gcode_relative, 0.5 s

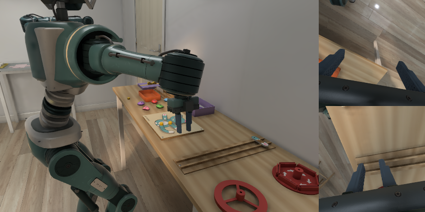R 298 -368 99, -5 -16 -99, 97 -25 -1, 30. L 309 460 267, 0 0 -100, 0 100 0, 110. Base. Camera -223 -841 469, 60 71 -37, 77 -64 1

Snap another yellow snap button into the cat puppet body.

T1 G91 G1 X-35.1 Y-108.6 Z1.3 A0.3 B-0.1 C0.0 S30.3
